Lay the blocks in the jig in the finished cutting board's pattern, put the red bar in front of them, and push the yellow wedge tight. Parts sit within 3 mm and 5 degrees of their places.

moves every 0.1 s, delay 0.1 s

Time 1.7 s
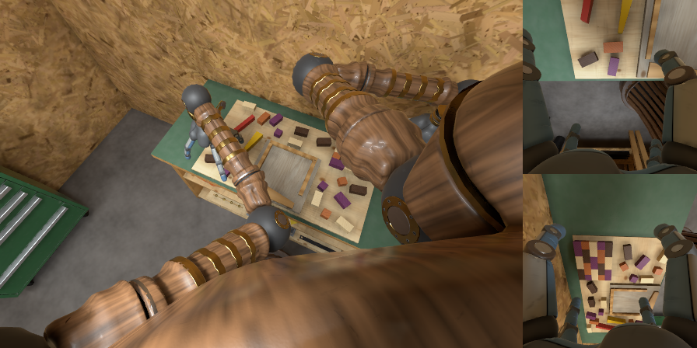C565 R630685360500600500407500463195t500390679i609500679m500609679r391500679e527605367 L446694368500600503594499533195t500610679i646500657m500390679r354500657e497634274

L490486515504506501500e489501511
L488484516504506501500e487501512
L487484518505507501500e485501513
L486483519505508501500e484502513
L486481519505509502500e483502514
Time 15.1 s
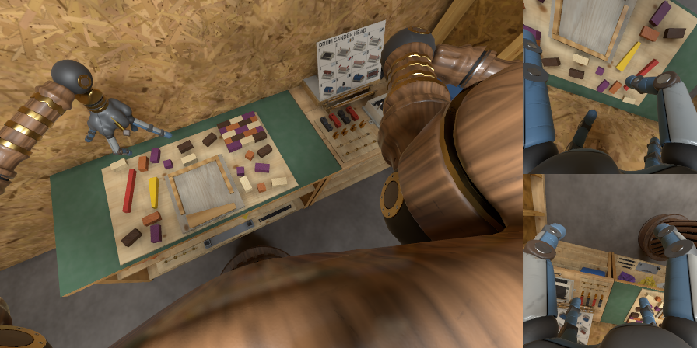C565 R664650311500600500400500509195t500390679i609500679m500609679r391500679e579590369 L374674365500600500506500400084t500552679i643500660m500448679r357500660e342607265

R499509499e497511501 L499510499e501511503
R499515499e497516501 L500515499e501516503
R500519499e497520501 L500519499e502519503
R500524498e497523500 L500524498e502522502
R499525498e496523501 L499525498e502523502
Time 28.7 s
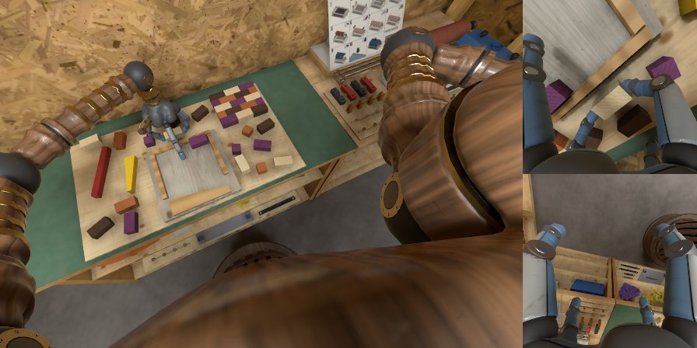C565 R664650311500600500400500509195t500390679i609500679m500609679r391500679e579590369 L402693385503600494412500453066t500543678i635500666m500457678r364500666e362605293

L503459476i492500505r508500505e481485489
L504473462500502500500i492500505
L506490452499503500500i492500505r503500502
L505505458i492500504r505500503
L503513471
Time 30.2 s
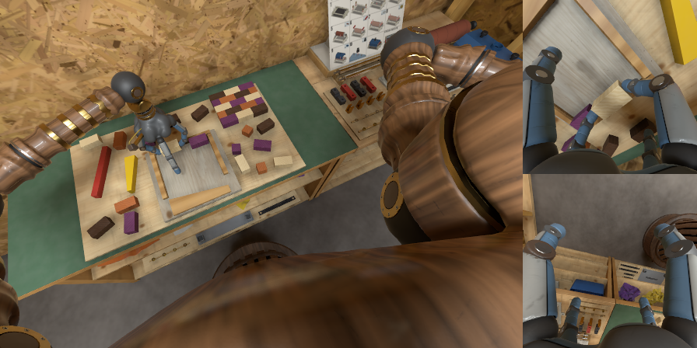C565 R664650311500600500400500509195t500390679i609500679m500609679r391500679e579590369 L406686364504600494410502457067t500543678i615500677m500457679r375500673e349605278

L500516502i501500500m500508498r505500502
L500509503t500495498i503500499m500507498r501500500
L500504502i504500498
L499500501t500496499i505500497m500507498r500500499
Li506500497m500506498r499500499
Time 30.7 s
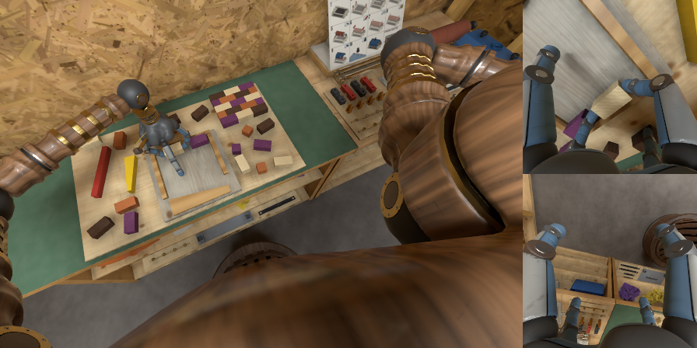C565 R664650311500600500400500509195t500390679i609500679m500609679r391500679e579590369 L406693366506600495410503457068t500543678i618500676m500456679r377500674e351608279

Li505500497r498500499
Li505500498r496500498
L499499498501500500500t500497499i502500499m500504499r498500499
L498498497504500500500t500499500i499500501m500501500r501500500
L497497496507500500500t500501500i497500501m500499500r502500501
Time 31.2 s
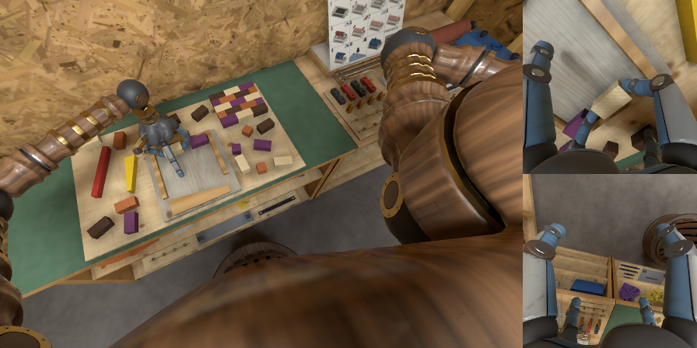C565 R664650311500600500400500509195t500390679i609500679m500609679r391500679e579590369 L405693366506600496410503457068t500544679i625500672m500456679r375500672e351609278

L498494495507500497500t500501500m500499500r502500501
L500493495506500492500t500502500m500498500
L507494499505500491500t500503500m500498500
L514497503504500492500t500506500i504500498m500495500r496500498
L520499508503500493500t500506500i512500493m500495500r487500492e507507504
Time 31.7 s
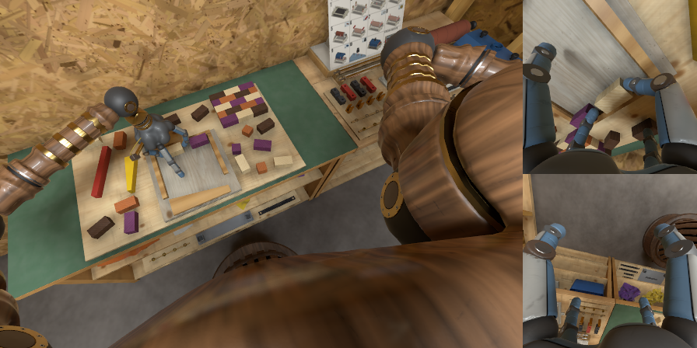C565 R664650311500600500400500509195t500390679i609500679m500609679r391500679e579590369 L408690365515599507411517458075t500548679i623500673m500453679r377500673e347612269

L521501511502500495500i515500491r483500489e509505509
L516501508502500497500t500502499i514500490r486500490e508504509
L507501504501500498500i512500491m500497500r490500492
Li508500493r493500495
Lt500499500i505500496
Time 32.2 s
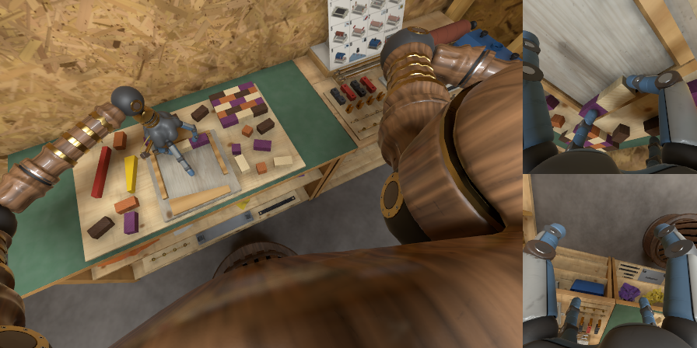C565 R664650311500600500400500509195t500390679i609500679m500609679r391500679e579590369 L415691370522597510412524458085t500554679i642500661m500449679r358500660e350615271

Lr498500498
Lt500498500i502500499
Lt500501500m500503500r499500499
L496499497m500509500
L493495495m500512500
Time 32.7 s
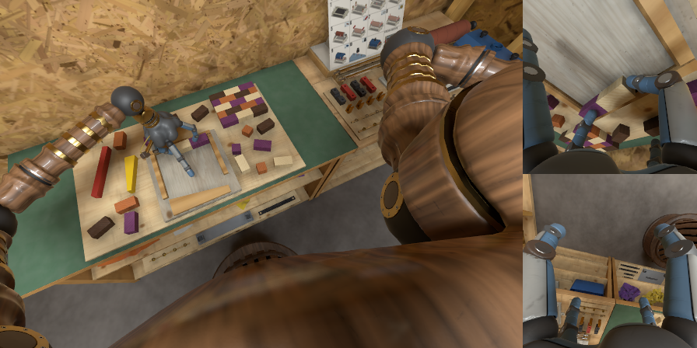C565 R664650311500600500400500509195t500390679i609500679m500609679r391500679e579590369 L415691370522597510412524458085t500554679i646500658m500449679r354500657e350615271

L493481497500501500500m500513500
L494467503501505501500
L491470514503517503500t500492499i500500499m500508497r503500502
L487482524505529505500t500498500i501500498m500503499r500500501e500472526
L485492530506534506500t500494500m500503500e504474529
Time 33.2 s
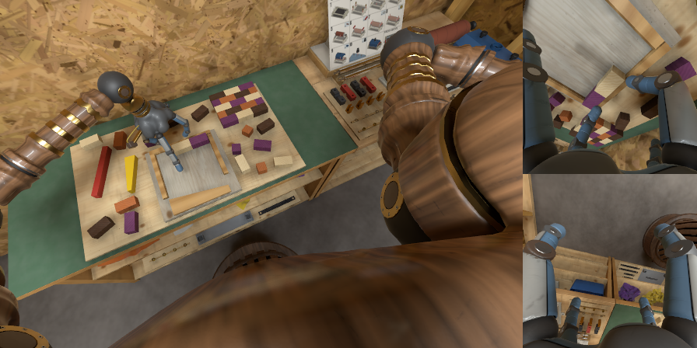C565 R664650311500600500400500509195t500390679i609500679m500609679r391500679e579590369 L411680373521597510406522475066t500550678i643500660m500464678r356500658e347609273

L483496531507535506500t500492501e508479528
L483498529506535506500t500489501e511484526
L483498529506535506500t500488500e512484525
L484500529506535505500t500494498i504500496m500510497r502500502e514485526
L484501530505535505500t500487493i501500499m500522490r506500505e517487526
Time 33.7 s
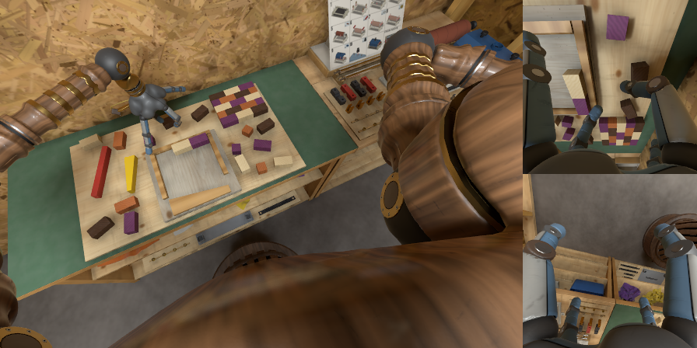C565 R664650311500600500400500509195t500390679i609500679m500609679r391500679e579590369 L402678390516598508410511542051t500537679i640500662m500466678r354500657e351597287

L484508529505535506500t500499500i506500495m500499500r499500500e521492527
L485516528505533505500t500495499i504500496m500502499r502500501e523498524
L489525519504523504500t500506504i507500494m500487506r497500497e522507519
L493530509502512503500t500503501i503500497m500495502r498500498e518512510
L497522501502505501500t500502502m500493503r497500498e510510505
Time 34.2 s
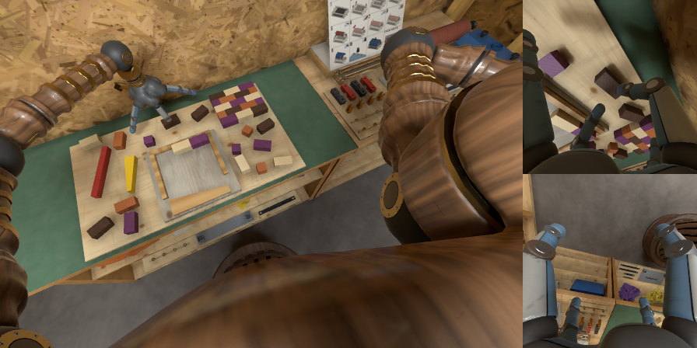C565 R664650311500600500400500509195t500390679i609500679m500609679r391500679e579590369 L394687404512599506445501583042t500534678i645500659m500471677r356500659e361594299

L499509499i501500499m500496501e505505502
Le503502502
hold
hold
hold
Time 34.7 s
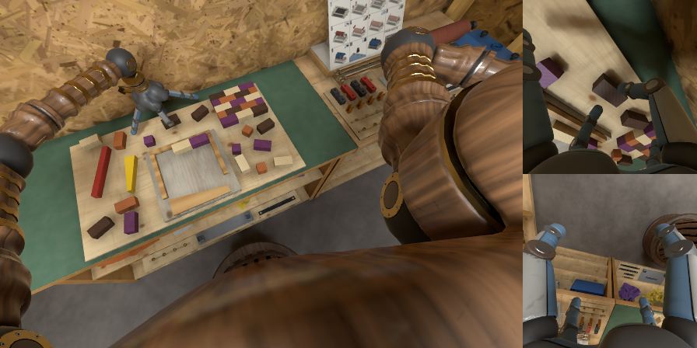C565 R664650311500600500400500509195t500390679i609500679m500609679r391500679e579590369 L394691404511599507447500585048t500534679i646500657m500466679r354500657e363597300

L501510498500499500500
L502519498500498500500
L502515498500498500500
L500505499
hold
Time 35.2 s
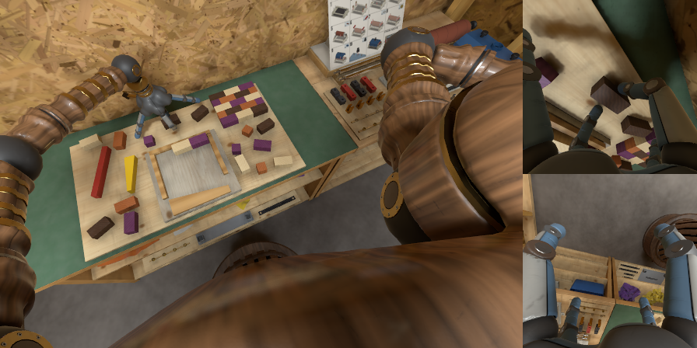C565 R664650311500600500400500509195t500390679i609500679m500609679r391500679e579590369 L395697404511599507445500584048t500534679i646500657m500466679r354500657e365600300

hold
L499499498
hold
Lt500497500m500502500
L499500499t500492500m500508500
L499501499t500488500m500512500
Lt500488500m500512500
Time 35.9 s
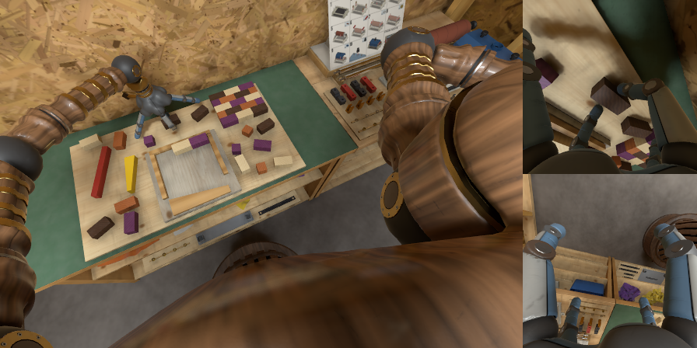C565 R664650311500600500400500509195t500390679i609500679m500609679r391500679e579590369 L394697404511599507445500583042t500531679i646500657m500468679r354500657e365600300

Lt500498499i499500501m500502499
Lt500495496i496500503m500509494r503500502
Lt500491493i493500506m500515490r507500506
Lt500488493i492500506m500517490r508500506
L500496498i492500506m500516492r508500506
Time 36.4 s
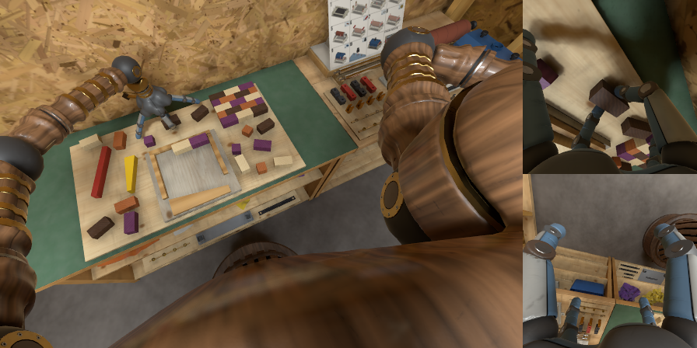C565 R664650311500600500400500509195t500390679i609500679m500609679r391500679e579590369 L394697404511599507445500583031t500525679i643500660m500474678r357500660e365600300

L500479498i492500506r508500506
L499461494i492500505r508500505e488482499
L500456477500502500500i492500505r508500505e474479485
L501463458500504500500i492500505r508500505
L500476445499505500500i492500505r508500505
